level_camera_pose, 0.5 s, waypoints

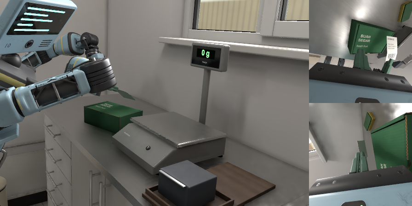R -164 272 1276, 75 37 54, -23 92 -31, 0. L -273 265 1431, 26 91 -32, 75 -40 -52, 0. Base. Camera 464, 1 25 97, 100 -5 0
R459568569575537554477592469000 L432566608526591468575460448000 B500500500

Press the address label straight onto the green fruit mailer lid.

R459581570575537554477592469000 L447572599
